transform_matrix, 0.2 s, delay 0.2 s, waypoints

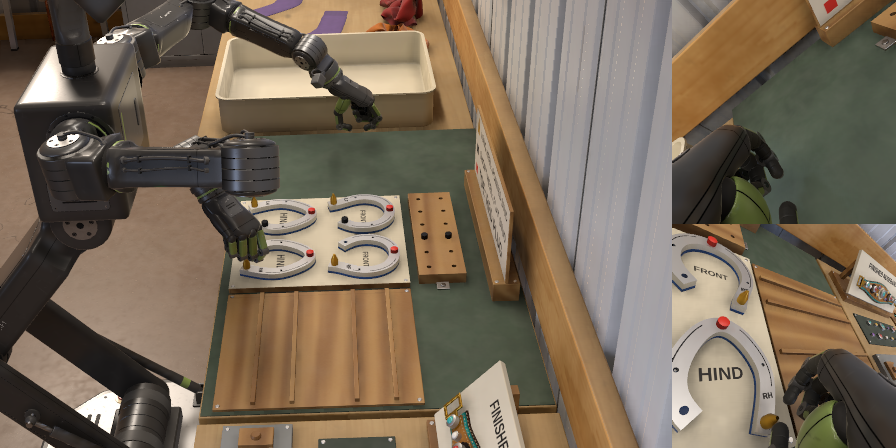R 303 -121 37, -1 -2 -100, 76 -64 1, 10, tips 18 29 107, 18 64 108, 7 44 74, -10 40 66, -22 39 59. L 537 380 43, 0 -2 -100, -100 1 0, 13, tips 17 -27 106, 17 -67 108, 6 -43 74, -10 -40 66, -21 -39 59. Base. Camera 483 -1626 1076, 0 84 -54, 100 -2 -4
right matrix: 0.645 0.764 -0.011 0.303 0.764 -0.645 -0.022 -0.121 -0.024 0.006 -1.000 0.037; gripper: 0.010; thumb: 0.018 0.029 0.107; index: 0.018 0.064 0.108; middle: 0.007 0.044 0.074; ring: -0.010 0.040 0.066; little: -0.022 0.039 0.059
left matrix: -0.009 -1.000 -0.002 0.537 -1.000 0.009 -0.017 0.380 0.017 0.002 -1.000 0.043; gripper: 0.013; thumb: 0.017 -0.027 0.106; index: 0.017 -0.067 0.108; middle: 0.006 -0.043 0.074; ring: -0.010 -0.040 0.066; little: -0.021 -0.039 0.059
base: 0.000 0.000 0.000

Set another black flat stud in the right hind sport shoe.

right matrix: 0.645 0.764 0.004 0.319 0.764 -0.645 -0.014 -0.117 -0.008 0.012 -1.000 0.040; gripper: 0.013; thumb: 0.017 0.027 0.107; index: 0.018 0.065 0.108; ring: -0.010 0.040 0.065; little: -0.021 0.039 0.060
left matrix: -0.018 -1.000 -0.004 0.538 -1.000 0.018 -0.014 0.380 0.014 0.004 -1.000 0.043; gripper: 0.014; ring: -0.010 -0.040 0.065; little: -0.022 -0.039 0.058
